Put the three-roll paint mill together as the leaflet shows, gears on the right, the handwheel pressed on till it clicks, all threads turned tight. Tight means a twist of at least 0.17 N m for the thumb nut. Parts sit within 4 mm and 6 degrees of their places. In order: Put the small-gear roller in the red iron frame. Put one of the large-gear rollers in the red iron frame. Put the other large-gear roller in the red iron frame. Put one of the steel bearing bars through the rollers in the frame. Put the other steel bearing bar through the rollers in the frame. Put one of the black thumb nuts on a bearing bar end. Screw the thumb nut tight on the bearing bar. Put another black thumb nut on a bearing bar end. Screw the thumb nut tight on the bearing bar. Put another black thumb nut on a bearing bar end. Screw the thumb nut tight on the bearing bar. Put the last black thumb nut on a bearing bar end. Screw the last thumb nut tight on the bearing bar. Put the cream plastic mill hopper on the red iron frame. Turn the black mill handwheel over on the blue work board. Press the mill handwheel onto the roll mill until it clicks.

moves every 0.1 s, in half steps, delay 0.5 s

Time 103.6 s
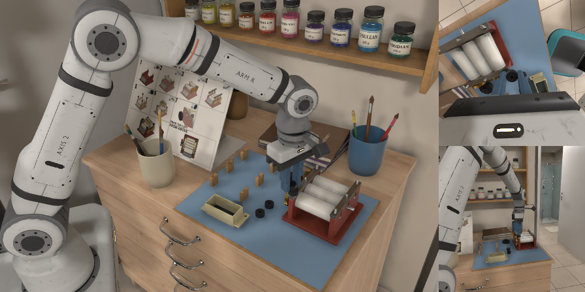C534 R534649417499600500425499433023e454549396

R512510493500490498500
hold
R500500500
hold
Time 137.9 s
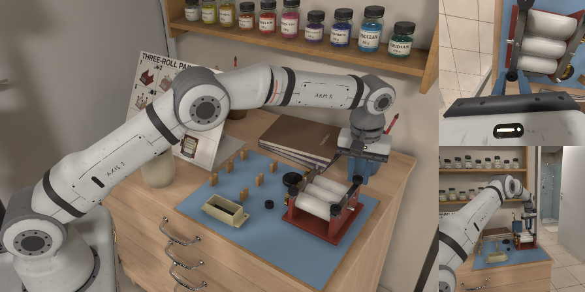C534 R571657431500600500414500550023e483582406

R496500499502616500500
R496500501502616500500
R496500501502614500500
R496500501504614501500
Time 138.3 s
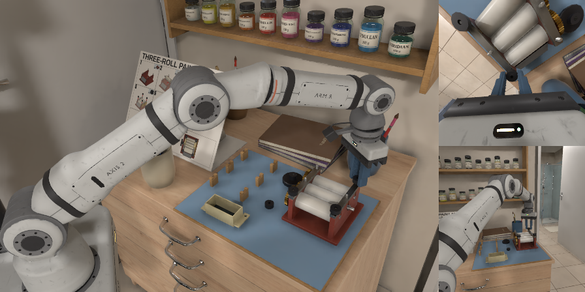C534 R571657431501600500492500600023e483582406

R496500501504614501500
R498500501502614499500
R498500501502614499500
R498500501502614499500
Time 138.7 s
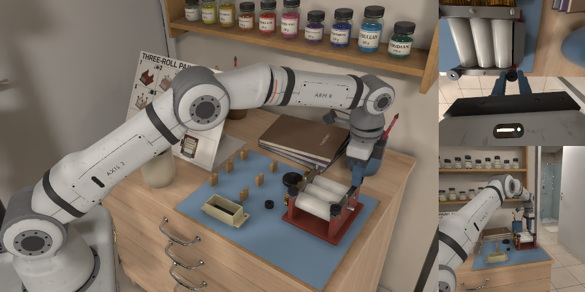C534 R571657431501600499570500571023e483582406

R498500501502614500500
R498500501502614500500
R498500501500608498500
R498500501500568500500
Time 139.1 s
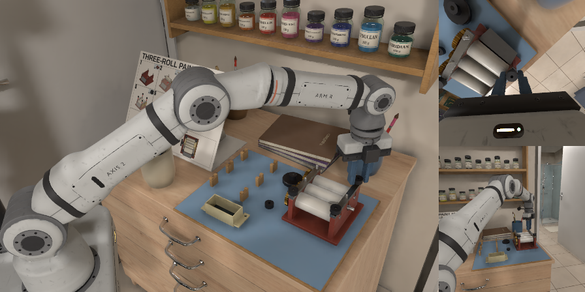C534 R571657431500600500600500494023e483582406

hold
hold
R498500501500500500500
hold
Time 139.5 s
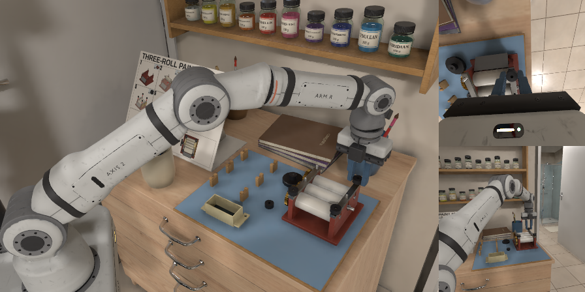C534 R571657431500600500562500422023e483582406

R500498500
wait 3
R500500500500500500510
R500500500500500500508
hold
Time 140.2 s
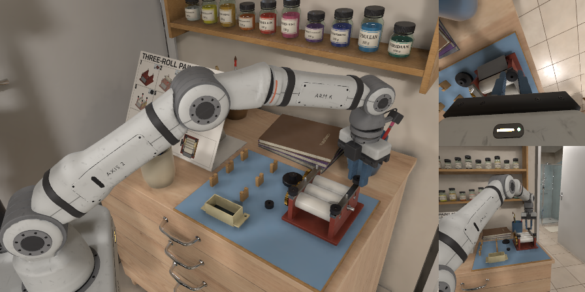C534 R571657431500600500553500415023e483582406

hold
R498498500500496500500
R498500500500460500500
R500500500500414500500
R500500500500390500500
R498500500500384500500
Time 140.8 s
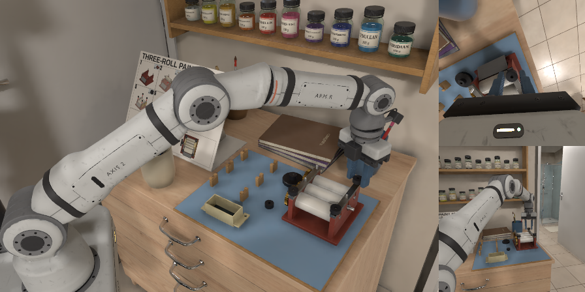C534 R571657431500600500553500415031e483582406

R498498500498384500500
R500498500498384500500
R500500502500384500500
R500500500500384500500
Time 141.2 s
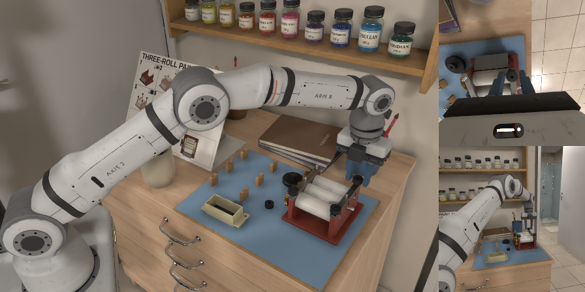C534 R571658431500600500589500454031e483582405

R500498500498382500500
R500498500498382500500
R498500500500384502500
R499500498500384502500
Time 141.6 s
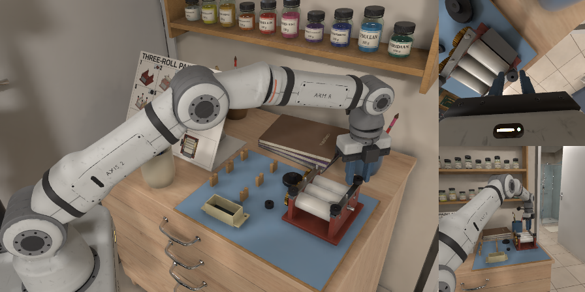C534 R571657431501600500596500529031e483581406

R500500500498384500500
R500500500498384500500
R500500500500384500500
R500500500500384500500
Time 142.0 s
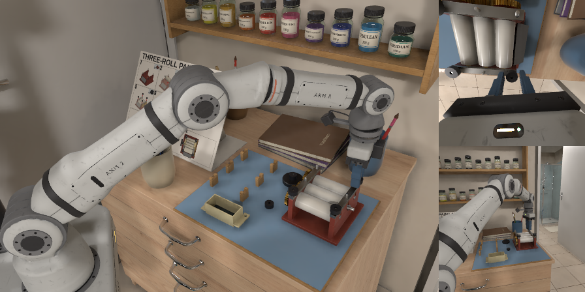C534 R571657431500600500528500596031e483582405

R498498500498384500500
R500498500498382500500
R500500500498382500500
R500500500500384500500
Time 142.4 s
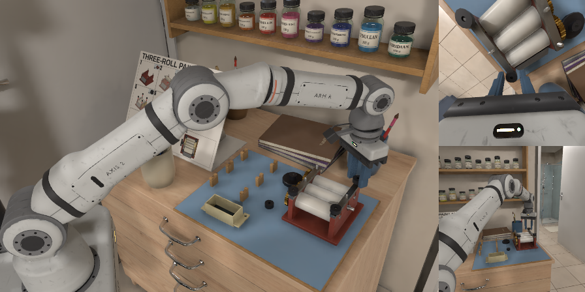C534 R571658431500600500453500588031e483582406

R500498500500384500500
R500500498498384500500
R500500500498384500500
R500498502500384500500
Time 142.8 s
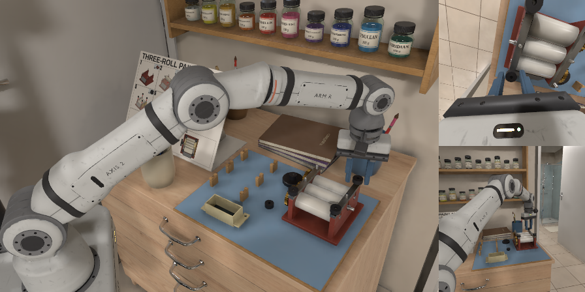C534 R571658431500600500400500509031e483582406

R500500500500384500500
R500500498498386500468
R500500500498422500500
R498498500500470500500
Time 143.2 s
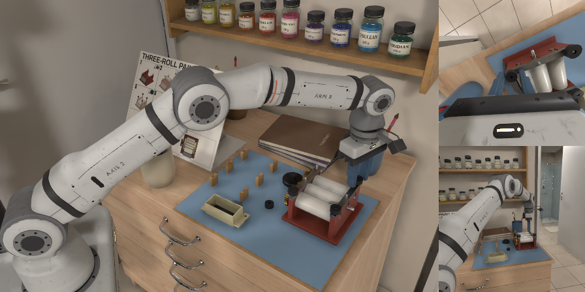C534 R571658431500600500429500429031e483582406

hold
R498500500500504500500
R498500500502540500500
R498500500502586500500
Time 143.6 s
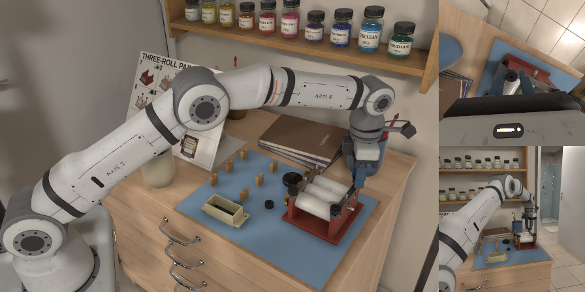C534 R571658431500600500498500400024e483582406

R498500500502612500500
R498500500502618500500
R498500500502618500500
R498500500502618500500
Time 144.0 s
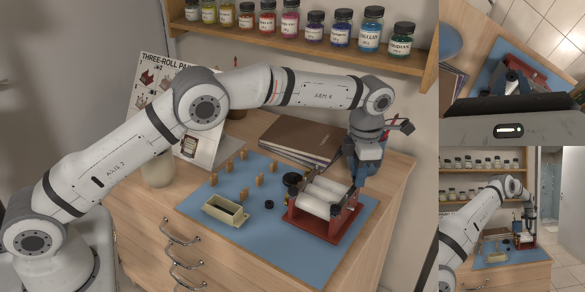C534 R571658431500600500489500401023e483582406

R498500500502620499500
R498500500502620499500
R499500498502618500500
R496500499502618500500
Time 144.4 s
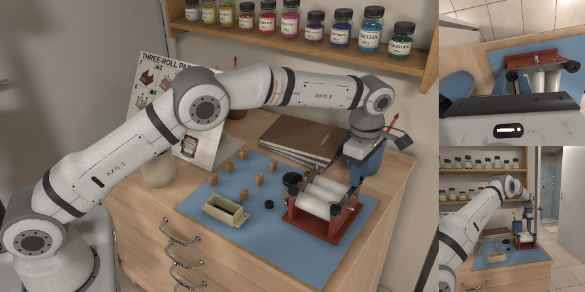C534 R571658431500600499425500434023e483582406

R496500499502620500500
R496500499500620500500
R496500499500618500500
R496500499502618500500
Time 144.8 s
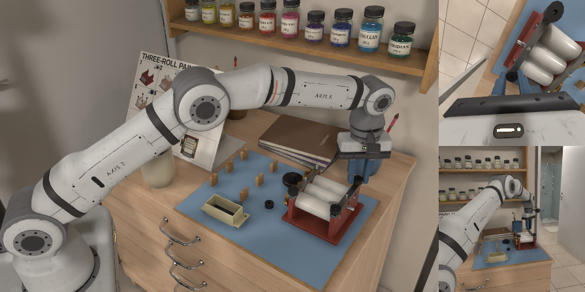C534 R571658431500600500401500516023e483582406

R496500499502620500500
R496500499502620500500
R496500501502618500500
R496500501502618500500
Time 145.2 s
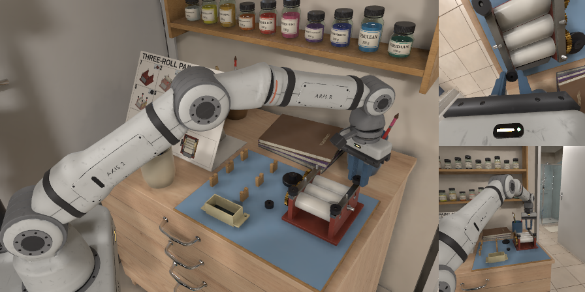C534 R571658431501600500459501591023e483582406

R496500501502618500500
R496500501502620500500
R496500501502620499500
R498500501502618499500
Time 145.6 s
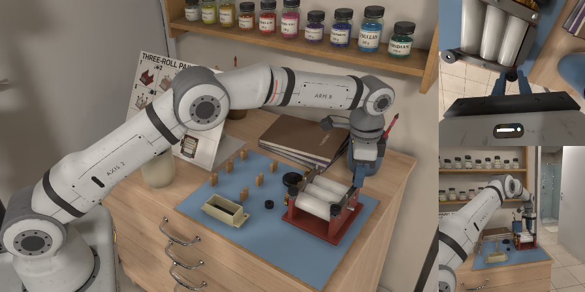C534 R571658431501600499534500594023e483582406

R498500501502618499500
R498500501502618499500
R498500501502620499500
R498500501502616499500
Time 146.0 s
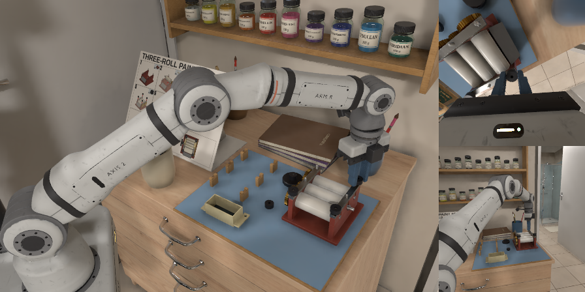C534 R571658431500600499594500533023e483582406

R498500501502580499500
hold
R498500501500508500500
hold
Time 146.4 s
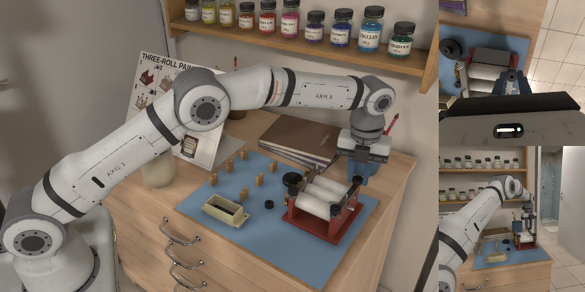C534 R571658431500600499586500449023e483582406

hold
R498500500500502500510
R498500500500502500508
hold
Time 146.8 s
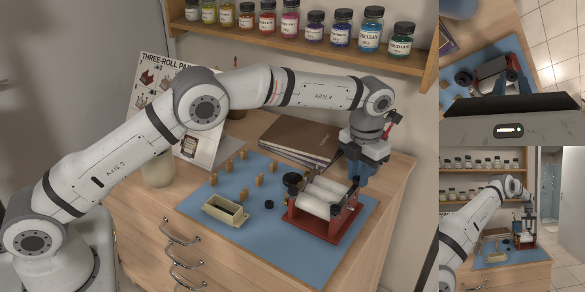C534 R571658431501600500554500416023e483582405

R500498500500500500500
R500498500500496500500
R500500500500460500500
R500500500500416500500
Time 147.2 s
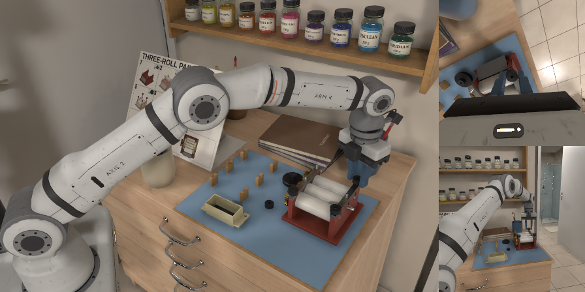C534 R571658431500600500554500416031e483582405

R500500500498390500500
R500500500498384500500
R500498502500384500500
R500498500500384502500
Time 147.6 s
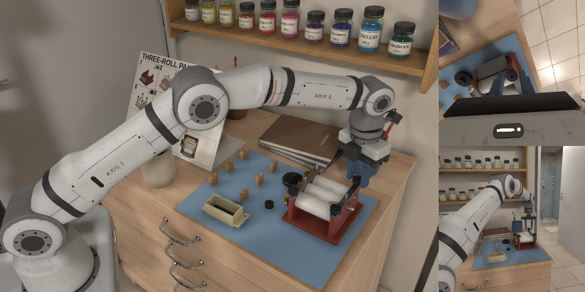C534 R571658431500600500558500418031e483582405

R498500500498384500500
R498500500498384500500
R498498500500384500500
R500500500500384500500
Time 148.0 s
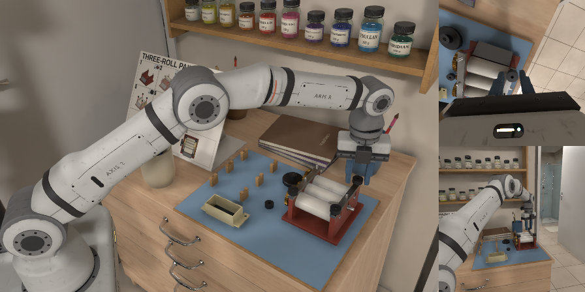C534 R571658431501600500599499486031e483582406

R500500500498384500500
R500498500498384500500
R500498500498384501500
R500500498498384501500
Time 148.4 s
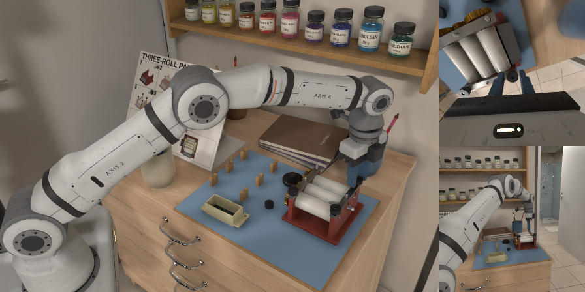C534 R571658431501600500574500567031e483581406

R500500500500382500500
R498500500500382500500
R498500500498384500500
R500500500498384500500
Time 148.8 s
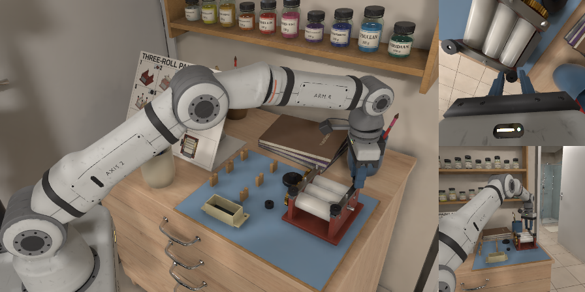C534 R571658431500600500485500599031e483582406

R500498500500384500500
R500498500500384500500
R500500500498384500500
R500500500498384500500
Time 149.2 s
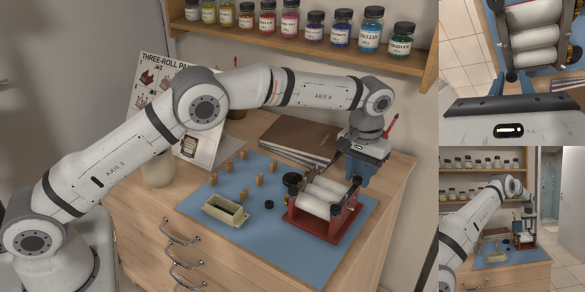C534 R571658431500600500420500560031e483582405

R500500500500384500500
R500500500500384500500
R500500500498384500500
R500498500498386500468
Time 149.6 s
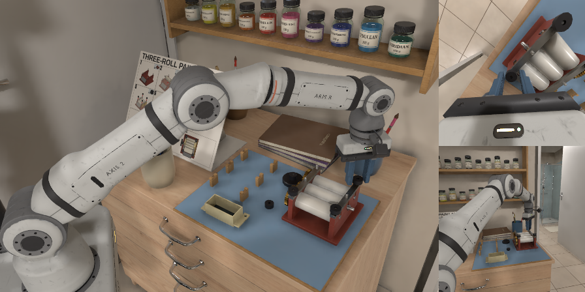C534 R571658431500600500406500467031e483582405

R500498500500422500500
R500500500500470500500
R500500500
R500500500500504500500
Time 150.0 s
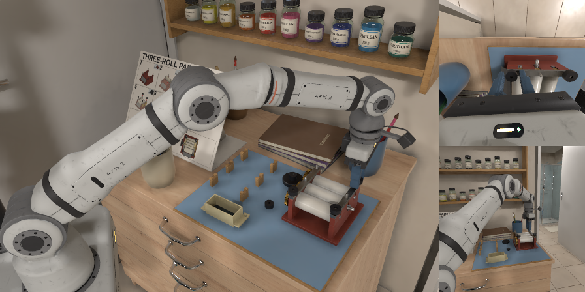C534 R571658431500600500465500406031e483582406

R500500500500540500500
R500500500500586500500
R500500500502610500500
R500500500502616500500
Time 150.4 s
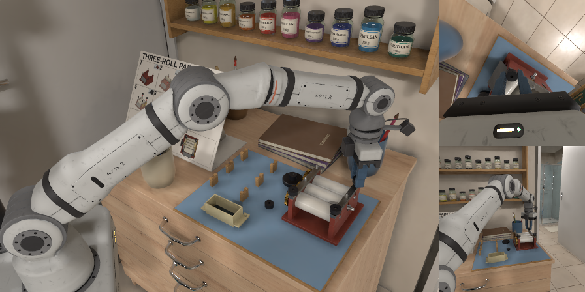C534 R571658431500600500500500400023e483582406

R499500498502616500500
R499500498502616499500
R499500498502618499500
R499500498500618500500
